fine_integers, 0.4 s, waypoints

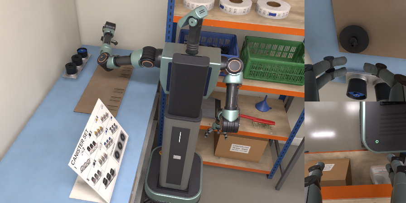R 150 -260 527, 0 0 -100, 0 100 0, 126, tips 0 -75 146, 12 74 147, -12 74 147. L 477 654 922, 10 30 -95, -99 0 -11, 30, tips 0 24 129, 12 -23 131, -12 -23 131. Base. Camera -1307 16 2070, 75 10 -66, 17 -99 3
14964,-25954,52722,8,31368,31,12610,0,-7489,14558,1151,7364,14674,-1151,7364,14674,47676,65423,92222,-20273,19925,2069,2982,0,2379,12933,1152,-2328,13063,-1151,-2299,13064,0,0,0

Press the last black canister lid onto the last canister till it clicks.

14967,-25948,52712,9,31364,34,12610,0,-7487,14559,1152,7360,14675,-1151,7360,14675,48905,63827,91193,-20076,19891,2088,3015,0,2384,12937,1151,-2299,13052,-1152,-2310,13056,-1,2,-1
